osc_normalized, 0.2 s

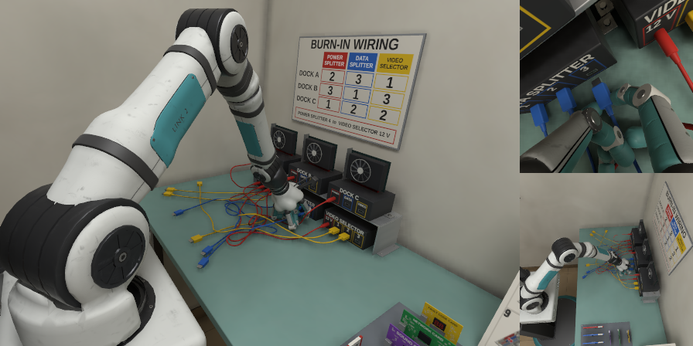R 689 276 822, 62 -1 -79, -79 -7 -61, 39, tips 0 28 100, 15 -1 145, 16 22 108, -16 22 108, -12 -3 144. Base. Camera 51 -343 1305, 56 75 -36, 81 -58 6

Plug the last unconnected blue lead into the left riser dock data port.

[0.011, -0.002, 0.009, 0.075, -0.035, -0.007, 0.51, 0.000, 0.000, 0.000, 0.000, 0.000, 0.000, 0.000, 0.000, 0.000, 0.000, 0.000, 0.000, 0.000, 0.000, 0.000, 0.000, 0.000, 0.000]
